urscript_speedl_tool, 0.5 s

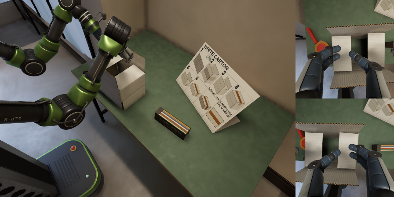R -109 539 635, 23 92 31, 80 0 -60, 20, tips 0 -19 146, 12 18 147, -12 19 147. L -216 540 742, 30 93 23, 61 0 -80, 20, tips 0 19 145, 12 -18 146, -12 -19 147. Base. Camera 855, 0 81 58, 100 0 0

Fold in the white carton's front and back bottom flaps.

speedl(in_tool([0.153, -0.101, 0.058, 0.03, -0.09, -0.10]), a=5) # right
rq_move(214) # right
set_thumb([0.000, 0.000, 0.000]) # right
set_index([0.000, 0.000, 0.000]) # right
set_middle([0.000, 0.000, 0.000]) # right
speedl(in_tool([-0.162, 0.080, -0.067, -0.16, 0.33, 0.26]), a=5) # left
rq_move(214) # left
set_thumb([0.000, 0.000, 0.000]) # left
set_index([0.000, 0.000, 0.000]) # left
set_middle([0.000, 0.000, 0.000]) # left
set_base([0.000, 0.000, 0.000])
